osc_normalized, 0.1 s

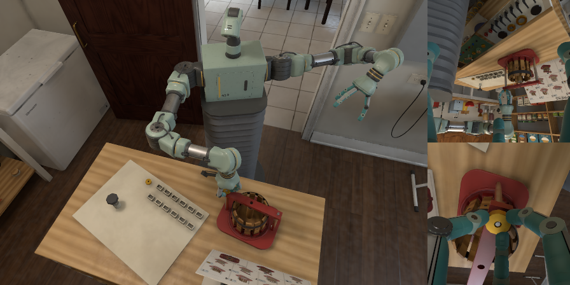R 536 -77 222, 0 0 -100, -71 70 0, 23, tips 0 -22 146, 18 8 146, -12 13 145. L 257 468 362, 22 -54 -82, 65 71 -29, 142, tips 0 82 147, 71 -41 147, -71 -41 147. Base. Camera 1045 -133 1279, -58 1 -81, 8 100 -4

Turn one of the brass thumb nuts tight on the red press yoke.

[0.000, 0.000, 0.000, 0.000, 0.000, 0.000, 1.00, -0.003, -0.091, 0.056, 0.121, 0.044, 0.094, -0.069, 0.100, 0.081, 0.000, 0.000, 0.000, 0.000, 0.000, 0.000, -1.00, 0.000, 0.000, 0.000, 0.000, 0.000, 0.000, 0.000, 0.000, 0.000, 0.000, 0.000, 0.000]
